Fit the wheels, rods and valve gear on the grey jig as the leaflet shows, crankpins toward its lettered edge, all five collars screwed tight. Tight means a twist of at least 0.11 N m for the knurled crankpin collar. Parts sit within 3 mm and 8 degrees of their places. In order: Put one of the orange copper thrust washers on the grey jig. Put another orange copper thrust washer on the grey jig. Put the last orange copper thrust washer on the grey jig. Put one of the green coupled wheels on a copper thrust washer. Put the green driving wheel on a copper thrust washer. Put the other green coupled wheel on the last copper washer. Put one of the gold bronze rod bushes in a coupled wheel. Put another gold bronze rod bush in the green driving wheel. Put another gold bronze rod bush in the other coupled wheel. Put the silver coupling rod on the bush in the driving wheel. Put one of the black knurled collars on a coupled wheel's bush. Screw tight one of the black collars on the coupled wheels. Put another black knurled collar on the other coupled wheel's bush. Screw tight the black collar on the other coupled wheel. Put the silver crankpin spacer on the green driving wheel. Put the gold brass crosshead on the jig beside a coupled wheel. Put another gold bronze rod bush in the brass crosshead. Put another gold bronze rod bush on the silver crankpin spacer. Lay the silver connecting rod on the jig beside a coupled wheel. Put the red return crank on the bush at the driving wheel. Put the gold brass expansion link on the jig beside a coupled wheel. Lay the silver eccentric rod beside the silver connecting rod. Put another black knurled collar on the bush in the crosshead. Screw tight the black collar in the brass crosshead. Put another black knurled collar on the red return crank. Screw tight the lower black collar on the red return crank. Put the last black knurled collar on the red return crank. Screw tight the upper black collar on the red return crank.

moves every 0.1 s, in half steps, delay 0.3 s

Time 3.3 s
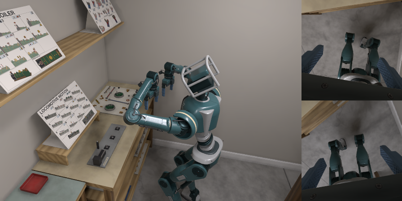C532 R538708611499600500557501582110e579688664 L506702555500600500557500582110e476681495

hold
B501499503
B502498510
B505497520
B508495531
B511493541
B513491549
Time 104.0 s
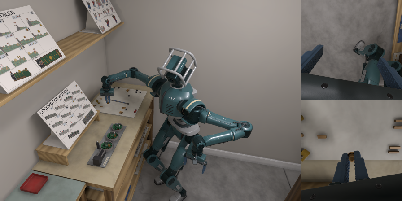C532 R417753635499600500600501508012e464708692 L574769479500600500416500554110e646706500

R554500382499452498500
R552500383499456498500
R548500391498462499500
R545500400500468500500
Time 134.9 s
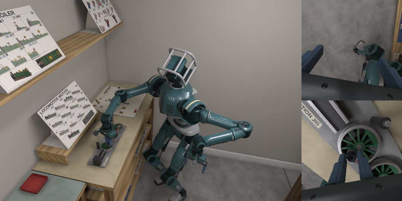C532 R433762524500600500417500556021e449710597 L574769479500600500416500554110e646706500

R500500500500500500494
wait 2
R500500500500544500500
R500500500500588500500
R500500500500608500500
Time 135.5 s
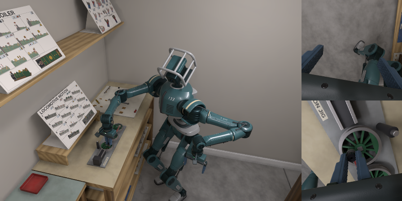C532 R433762524500600500410500543017e449710597 L574769479500600500416500554110e646706500

R500500500500612500500
R500500500500612500500
R500500500500612500500
R500500500502612501500e503510497
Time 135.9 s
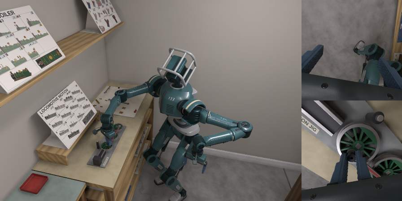C532 R433762524500600499441501581017e449711597 L574769479500600500416500554110e646706500

R500498500502610501500
R500498500502612501500
R500498500500612500500
R500498500500612500500
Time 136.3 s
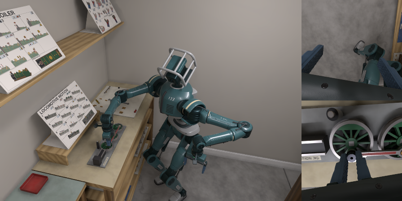C532 R433762524500600500527500596017e449712597 L574769479500600500416500554110e646706500

R500498500500612500500
R500500500502610501500
R500500500502612501500
R500500500502610501500
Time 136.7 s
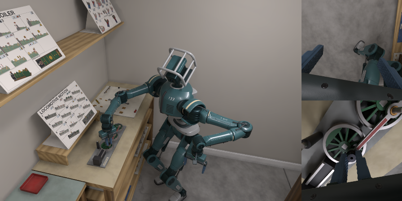C532 R433762524501600499583500556017e449713597 L574769479500600500416500554110e646706500

R500498500502610501500
R500498500502612501500
R502498501500612500500
R502498501499612502500e500510500
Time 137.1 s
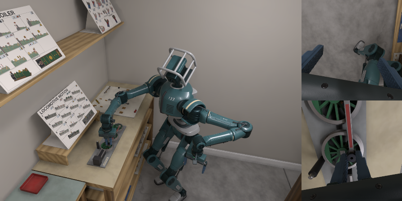C532 R433762524501600499598499481017e449714597 L574769479500600500416500554110e646706500

R502498501502612501500
R500498500502610501500
R500498500500610500500
R502498501500610500500
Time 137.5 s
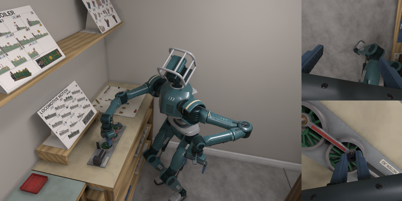C532 R433762524500600499545499411017e450716597 L573769479500600500416500554110e646706500

R502498501500610500500
R502498499502610501500
R501498498502612501500
R501498498500612500500e505514495
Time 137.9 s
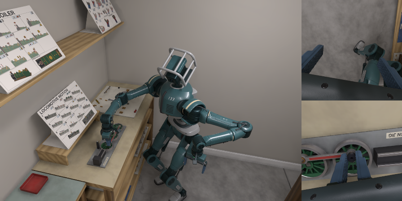C532 R433762524500600499477499403017e450717597 L573769479500600500416500554110e646706500

R500498500500604500515
R502498499500562500506
R502498499500514500500
R501498498498456499500
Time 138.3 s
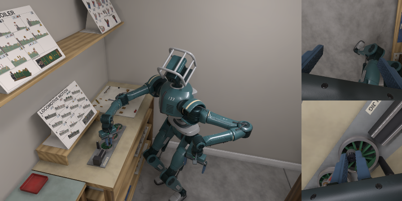C532 R433762524500600500414500449017e451718596 L574769479500600500416500554110e646706500

R500498500498414499500
R499500502500392500500
R500500500500390500500
R500502500500390500500
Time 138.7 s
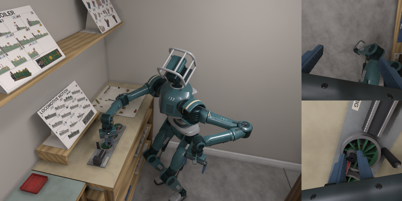C532 R433762524500600499411500454023e450719596 L574769479500600500416500554110e646706500

R499502502501390498500
R498500501500392500500
R498498499498392499500
R500500500498390499500
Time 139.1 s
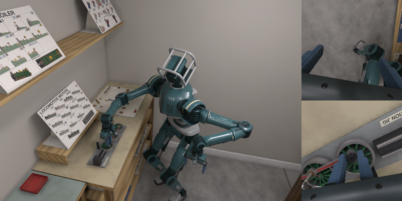C532 R433762524500600499471500404023e450717597 L574769479500600500416500554110e646706500

R500500500500390500500
R500500500500390500500
R500500500500390500500
R500500500498390499500
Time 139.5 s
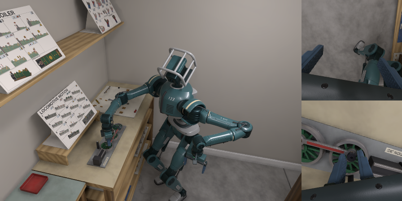C532 R433762524501600499547499412023e449715597 L574769479500600500416500554110e646706500

R500500500498390499500
R500500500500392500500
R500500500500392500500
R500500500500390500500
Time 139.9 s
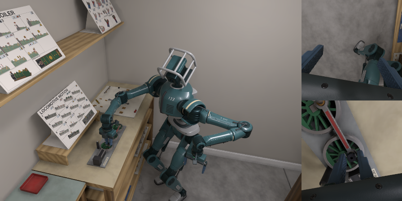C532 R433762524500600499596499472023e449713597 L574769479500600500416500554110e646706500

R500500500500388500500
R500500500501388498500
R500500500501390498500
R500500500498392499500
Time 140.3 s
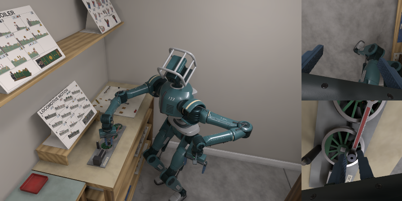C532 R433762524500600499588500547023e449712597 L574769479500600500416500554110e646706500

R500500500498392499500
R500500500500392500500e501504496
R500500500500390500500
R502500501500390500500
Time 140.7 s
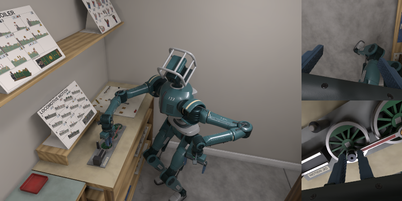C532 R433762524500600499537501593023e449711597 L574769479500600500416500554110e646706500

R500500500500390500500
R500500500500390500500
R500500500501396498488
R500500500501432498500
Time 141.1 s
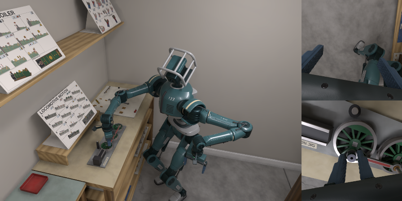C532 R433762524500600499460501592023e449711598 L574769479500600500416500554110e646706500

R500500500500468500500
hold
R500500500500498500500
hold
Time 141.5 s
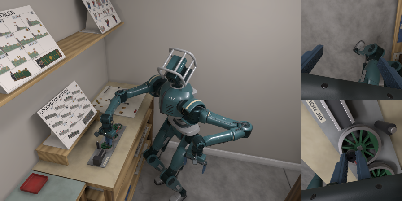C532 R433762524501600500412501547017e449711597 L574769479500600500416500554110e646706500

hold
R500500500500544500500
R500500500500590500500
R500500500500610500500
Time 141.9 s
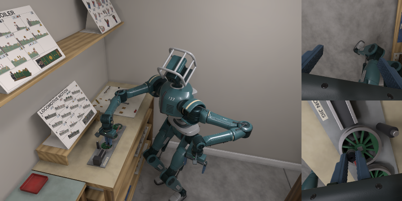C532 R433762524500600500410500543017e449710597 L574769479500600500416500554110e646706500

R500500500500610500500
R500500500500610500500
R500500500502610501500
R500500500502612501500
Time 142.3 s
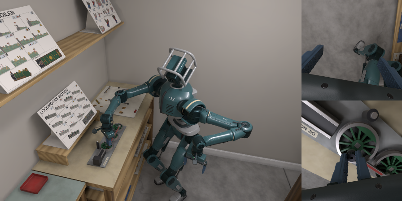C532 R433762524501600499450501587017e449711597 L574769479500600500416500554110e646706500

R500500500502612501500
R500500500499610502500
R500500500500610500500
R500500500500610500500e501508498
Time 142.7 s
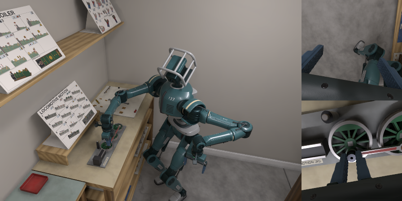C532 R433762524501600500536500593017e449711597 L574769479500600500416500554110e646706500

R500500500502610501500
R500500500502612501500
R500500500502612501500
R500500500500612500500
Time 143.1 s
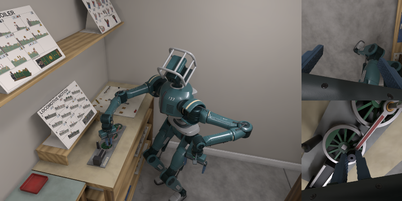C532 R433762524500600499592500539017e449713597 L574769479500600500416500554110e646706500

R500500500500612500500
R500500500500612500500
R500500500502610501500e503510495
R500498500502610501500
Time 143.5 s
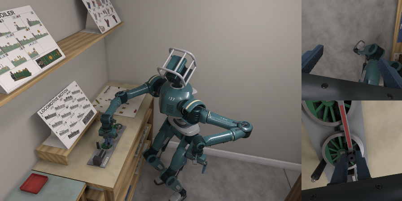C532 R433762524500600499595499470017e449713597 L574769479500600500416500554110e646706500

R500498500500612500500
R500498500500612500500
R500498500500612500500
R500498500502610501500
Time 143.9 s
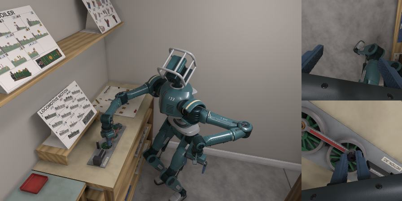C532 R433762524501600499536499407017e450715597 L573769479500600500416500554110e646706500

R500498500502610501500
R500498500502610501500
R500498500500610500500
R500498500500610500500e504516499
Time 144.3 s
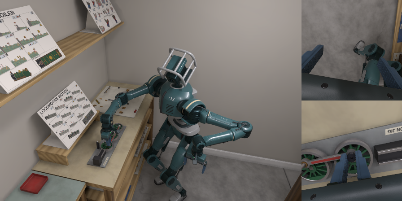C532 R433762524501600499459500409017e450717597 L574769479500600500416500554110e646706500

R500498500502604501515
R501498498502562501506
R502498499500514500500
R502502501500456500500
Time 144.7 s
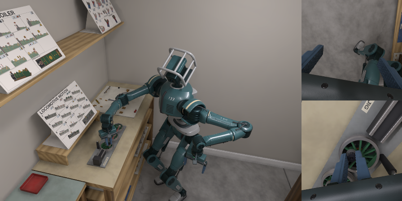C532 R433762524501600499407500464017e451719596 L574769479500600500416500554110e646706500

R499502502500414500500
R500500500500394500500
R500500500498390499500
R500500500498388499500
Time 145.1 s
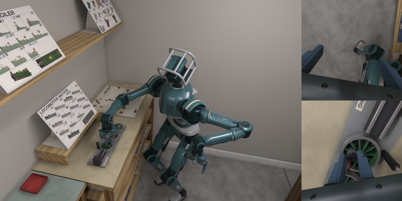C532 R433762524500600500411500454023e451719596 L574769479500600500416500554110e646706500

R500500500500390500500
R500500500500390500500
R500500500500392500500
R498500501500392500500
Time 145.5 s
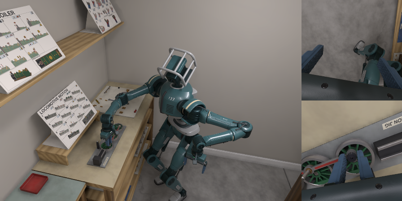C532 R433762524500600499480500402023e450716597 L574769479500600500416500554110e646706500

R500500500499390498500
R500500500499392498500
R500500500500390500500
R500500500500390500500
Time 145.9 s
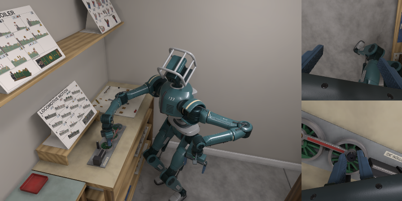C532 R433762524501600500555499417023e450715597 L574769479500600500416500554110e646706500

R500500500498390499500
R500500500498390499500
R500500500500390500500
R500500500500392500500
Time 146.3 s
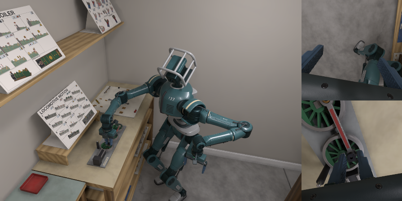C532 R433762524500600500598499481023e449713597 L574769479500600500416500554110e646706500

R500500500498392499500
R500498500498390499500
R500500500500390500500
R500500500500390500500
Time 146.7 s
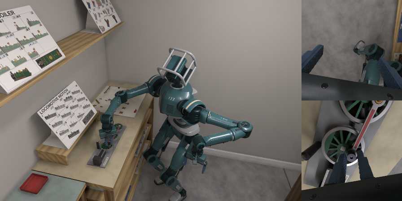C532 R433762524500600500588500548023e449712597 L574769479500600500416500554110e646706500

R500500500501390498500
R500500500501390498500
R500500500500390500500
R500500500498390499500
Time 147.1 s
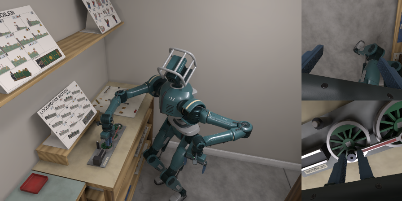C532 R433762524500600499528501596023e449711598 L574769479500600500416500554110e646706500

R500500500498390499500
R500500500500388500500
R500500500500396500488e501504496
R500500500500430500500
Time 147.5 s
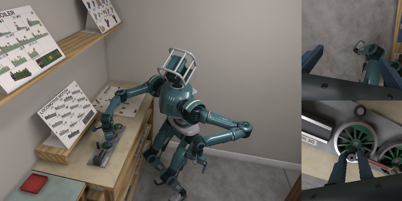C532 R433762524501600499444501583023e449710598 L574769479500600500416500554110e646706500

R500500500500470500500
R500500500500492500500
R500500500500498500500
hold
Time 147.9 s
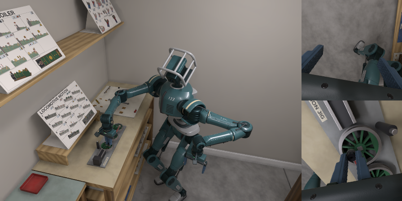C532 R433762524500600499410501544017e449711597 L574769479500600500416500554110e646706500

hold
R500500500500544500500
R500500500500590500500
R500500500500610500500
R500500500502610501500
